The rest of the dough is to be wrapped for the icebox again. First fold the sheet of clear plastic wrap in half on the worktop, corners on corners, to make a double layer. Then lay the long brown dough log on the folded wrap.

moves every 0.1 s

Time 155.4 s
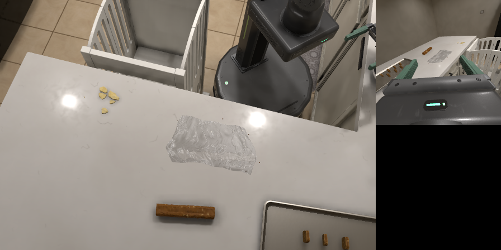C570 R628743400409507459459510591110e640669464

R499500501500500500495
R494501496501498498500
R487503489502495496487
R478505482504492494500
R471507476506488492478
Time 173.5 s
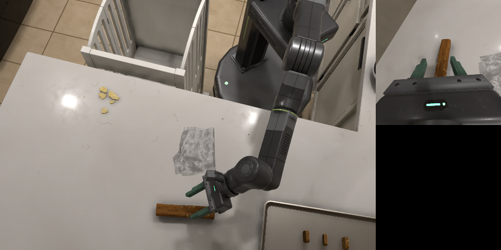C570 R501782291427562471481523596061e582732390

R500499501
hold
R498504501
R495511500
R492519499
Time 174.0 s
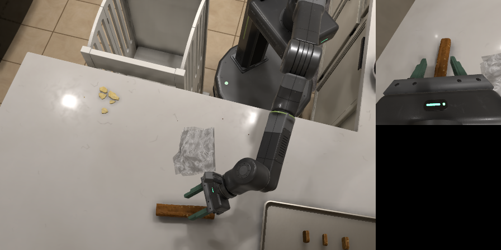C570 R499786290427562471481523596061e582734389

R491524499
R492524499
R495520500500499500484
R498513501
R500506502
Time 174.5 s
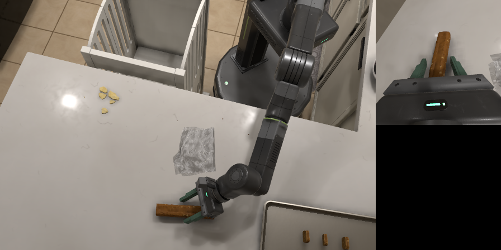C570 R496797290428562471481522596055e579742387

hold
hold
R500499502500500500486
hold
hold
hold
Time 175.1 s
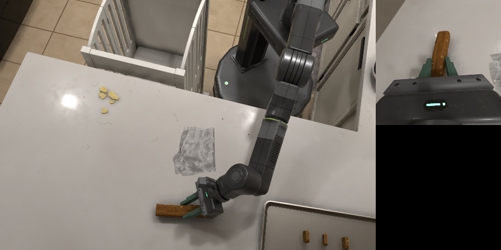C570 R496797290428563471481522596033e579743387

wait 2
R501498501
R501493502
R501486503
R501477505
R501473507
R501473510
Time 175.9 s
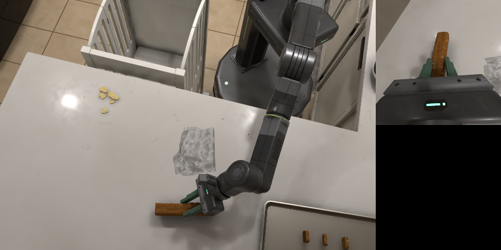C570 R496791291428563471481522596032e579737389

R501477511
R502482510
R502488508
R501494505
R500497503
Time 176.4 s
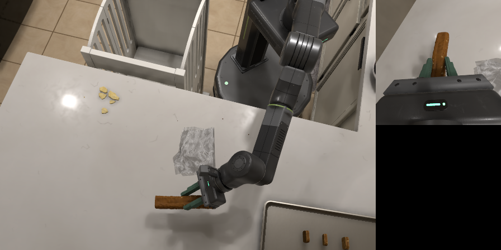C570 R497782295428563471481522596032e580729392

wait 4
R500498502
hold
hold
R501498502
hold
hold
R500496505500498501500
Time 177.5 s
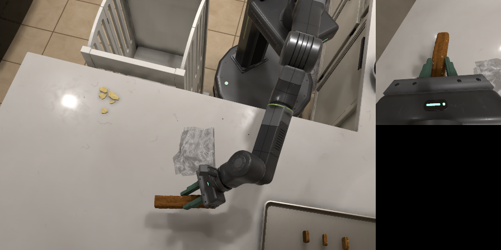C570 R496782295428563471481522596032e580729392

R500494510501494502500
R501491517501489502500
R504490522500485502500
R505489527500483502500
R505490530500483502500
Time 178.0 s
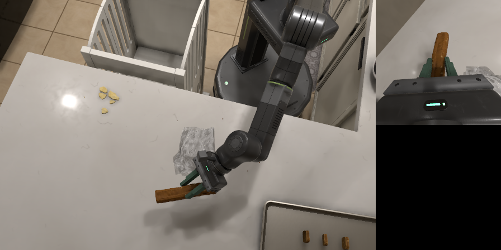C570 R497779302432561459463520591032e579711403

R506490531500482503500
R506491531499482503500
R506492531499482502500
R506493531500482502500
R507495532500482502500
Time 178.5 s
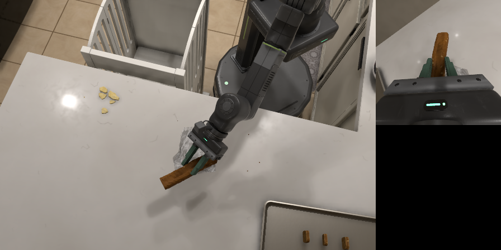C570 R500774319448557437432518571032e575694421

R507497533501482502500
R507501534501482501500
R507504534502482500500
R506511530503483498500
R506517523505485497500
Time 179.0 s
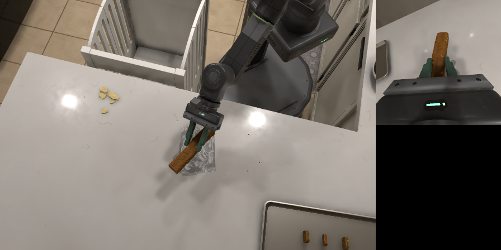C570 R503776336470559425413515546032e569687434

R504522514504489497500
R502522507502494498500
R502522502501498499500
R502520501
R501520501
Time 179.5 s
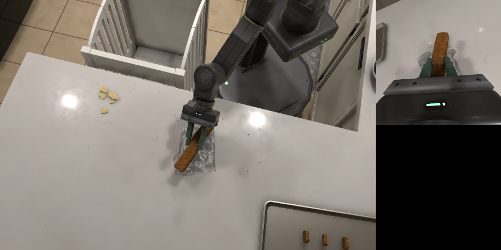C570 R504787339481563425409516537032e564692433

R500519501
R500517501
R501512501
R501506501
R501502501
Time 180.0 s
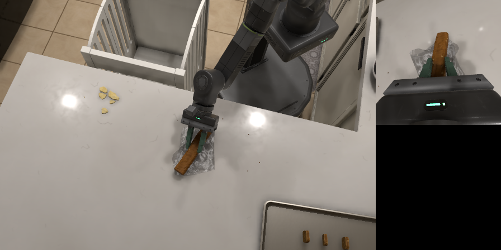C570 R504796339480563425409516538032e562695429

hold
hold
hold
hold
R501500501500500500524
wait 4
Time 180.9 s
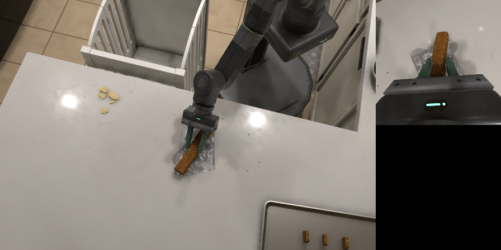C570 R504796339480563425409516538047e562695429

hold
hold
hold
R501495503
R502487506
R503477510500500500503
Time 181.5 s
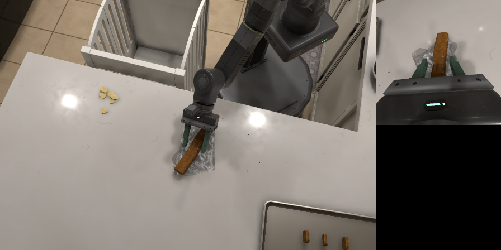C570 R504794340480563425409516538056e563694431

R504469513
R504463515500500500508
R505459515
R504459514500499500504
R504462513
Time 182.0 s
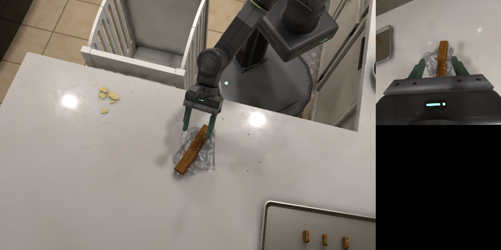C570 R506775347480563425409516538068e569683443

R503469510500500500500
R502476507
R502485504
R501493503
R501498501500500500503
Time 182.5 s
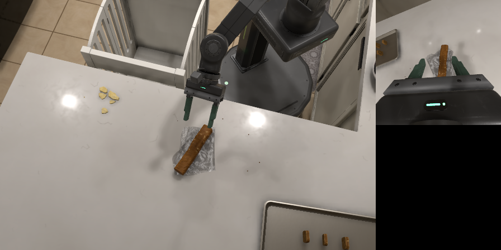C570 R507764351480564425409516538068e573679449

hold
hold
hold
hold
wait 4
R501500500
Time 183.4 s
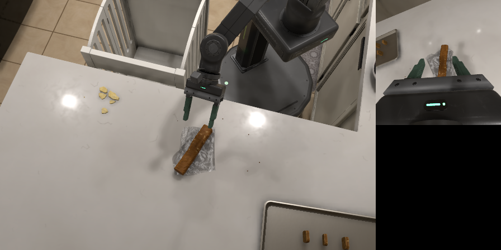C570 R507764351480564425409516538071e573679449

hold
hold
hold
hold
hold
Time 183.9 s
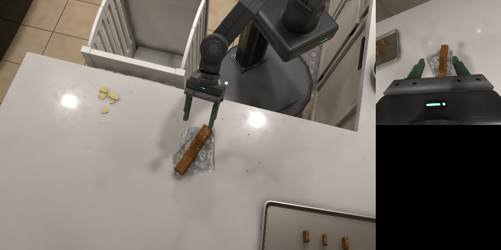C570 R507764350480564425409516538071e573679449

hold
hold
hold
hold
hold
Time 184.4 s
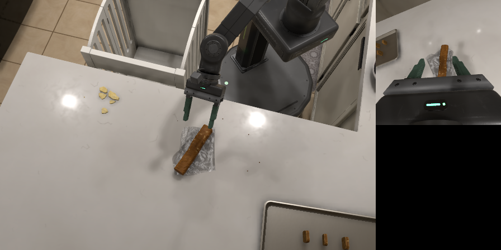C570 R507764350480564425409516538071e573679449

done
